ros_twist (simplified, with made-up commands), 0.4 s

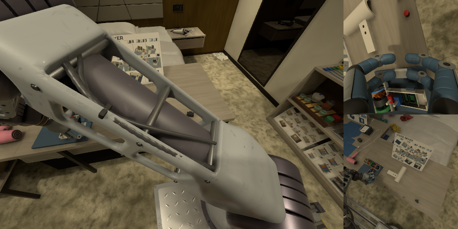R 683 483 84, 34 -35 -87, -87 25 -43, 15, tips 18 -16 131, 18 15 131, -18 18 132, -18 -18 132. Base. Camera 292 175 559, 62 -12 -78, -20 -98 0

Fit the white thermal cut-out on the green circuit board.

twist: {linear: {x: 0.024, y: 0.062, z: 0.024}, angular: {x: -0.62, y: -0.14, z: 0.95}}
gripper: {position: 0.015}
thumb: {thumb_x: 0.000, thumb_y: 0.000, thumb_z: 0.000}
index: {index_x: 0.000, index_y: 0.000, index_z: 0.000}
middle: {middle_x: 0.000, middle_y: -0.003, middle_z: -0.002}
ring: {ring_x: 0.000, ring_y: 0.005, ring_z: -0.003}
cmd_vel: {linear: {x: 0.000, y: 0.000}, angular: {z: 0.000}}
